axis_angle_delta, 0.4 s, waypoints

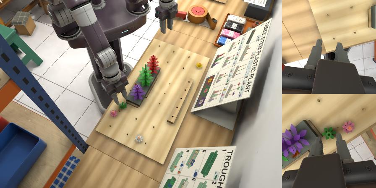R 496 -104 71, 26 5 -96, 19 -98 0, 32. L 269 242 133, 14 2 -99, 19 -98 0, 32. Camera 937 -208 873, -46 21 -87, 43 90 -1

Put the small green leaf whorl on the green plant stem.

right position: 0.8 0.1 -3.6; rotation: -0.09 0.99 0.10 0.1
left position: 0.0 0.0 0.0
